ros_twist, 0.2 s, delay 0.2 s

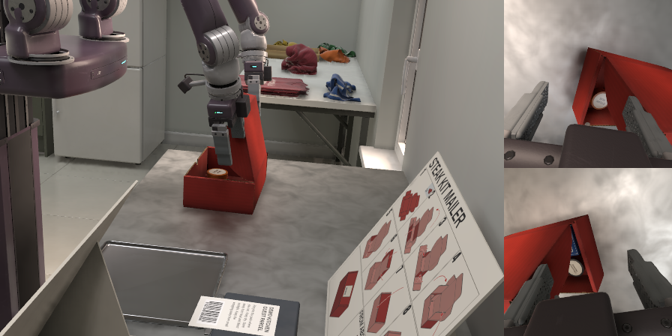R 465 -184 172, 12 30 -95, -12 -94 -31, 93. L 480 148 172, 10 -30 -95, 5 -95 31, 93. Base. Camera 611 -1359 526, -8 94 -32, 99 11 6

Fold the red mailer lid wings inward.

right_twist: {linear: {x: -0.094, y: 0.002, z: -0.098}, angular: {x: 0.00, y: 0.00, z: 0.00}}
right_gripper: {position: 0.094}
left_twist: {linear: {x: -0.093, y: 0.002, z: -0.096}, angular: {x: 0.00, y: 0.00, z: 0.00}}
left_gripper: {position: 0.094}
cmd_vel: {linear: {x: 0.000, y: 0.000}, angular: {z: 0.00}}
